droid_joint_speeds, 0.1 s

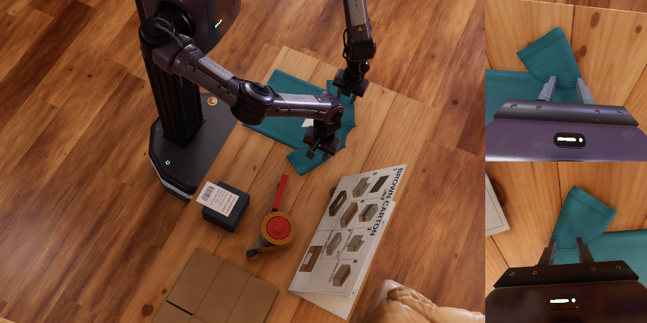R joints 86 7 -125 65 -55 10 59, 538 -67 21, 0 0 -100, -100 -6 0, 40. L joints 88 26 -125 78 -54 5 57, 521 178 22, 0 0 -100, 100 5 0, 40. Torso joints 775. Base. Camera 713 -864 1624, -21 36 -91, 86 51 0

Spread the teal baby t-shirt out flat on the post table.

[-0.02, -0.03, -0.01, -0.07, 0.01, 0.02, -0.02, 0.64, -0.03, -0.01, -0.01, -0.04, 0.02, 0.00, -0.02, 0.63, 0.000, 0.000, 0.000, 0.00]
